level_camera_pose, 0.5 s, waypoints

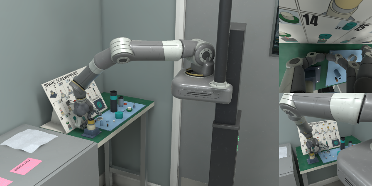R -307 892 1943, 5 96 26, 42 -26 87, 1, tips 0 -14 158, 30 114 165, 0 11 160, -30 115 165. Base. Camera 899, 0 34 94, 100 0 0
R423723736505596526542474587001t500500500i500500500m500500500r500500500 B500500500

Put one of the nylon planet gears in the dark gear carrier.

R424708736505596527541474588000t500504498i500485510m500494497r500487508
